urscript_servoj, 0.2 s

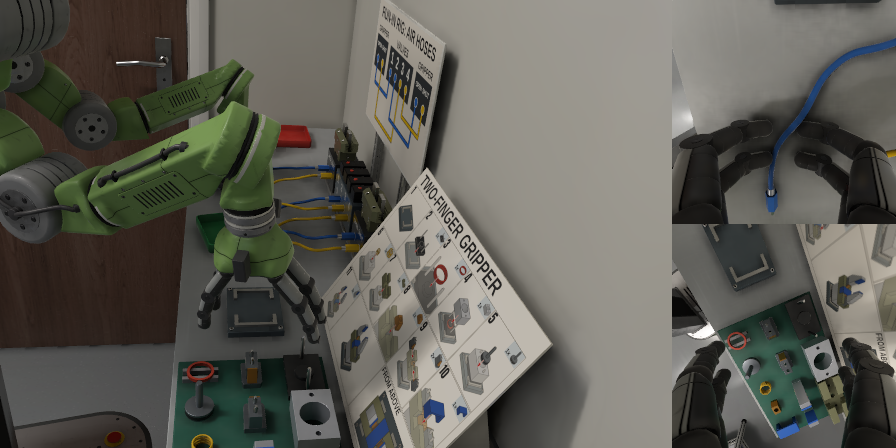R joints 39 -40 81 82 116 161 105, 357 -379 137, 15 4 -99, 85 -52 10, 126, tips 18 -74 147, 18 74 147, -18 74 147, -18 -74 147. L joints 11 -16 46 77 128 137 -76, 446 272 -1, 0 0 -100, 98 -21 0, 23, tips 18 19 130, 18 -19 131, -18 -20 131, -18 19 130. Torso joints 746. Base. Camera 185 -992 642, 34 80 -49, 94 -34 10
servoj([0.6745, -0.6938, 1.4124, 1.4258, 2.0266, 2.8154, 1.8258]) # right
rq_move(0) # right
set_thumb([0.018, -0.074, 0.147]) # right
set_index([0.018, 0.074, 0.147]) # right
set_middle([-0.018, 0.074, 0.147]) # right
set_ring([-0.018, -0.074, 0.147]) # right
servoj([0.2003, -0.2747, 0.8080, 1.3406, 2.2344, 2.3922, -1.3187]) # left
rq_move(209) # left
set_thumb([0.018, 0.019, 0.130]) # left
set_index([0.018, -0.019, 0.131]) # left
set_middle([-0.018, -0.020, 0.131]) # left
set_ring([-0.018, 0.019, 0.130]) # left
set_torso([0.746])
set_base([0.000, 0.000, 0.0000])

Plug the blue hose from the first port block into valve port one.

set_thumb([0.018, 0.020, 0.131]) # left
set_index([0.018, -0.018, 0.131]) # left
set_ring([-0.018, 0.020, 0.131]) # left
set_base([0.000, 0.000, -0.0002])
